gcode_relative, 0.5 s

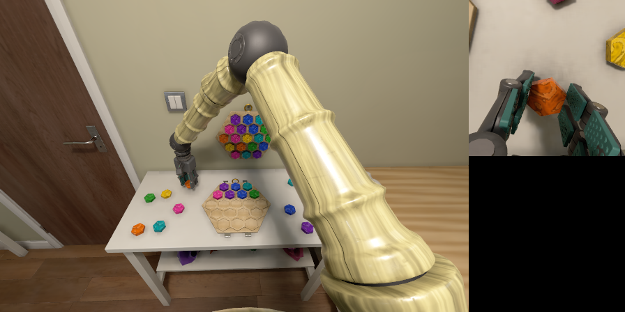R 795 54 46, 1 0 -100, 58 82 0, 43. Base. Head -13 36. Camera 136 -20 660, 78 -18 -59, -22 -97 0

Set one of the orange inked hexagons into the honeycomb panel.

G91 G1 X-58.2 Y-37.0 Z28.5 A0.2 B0.1 C10.1 S35.5
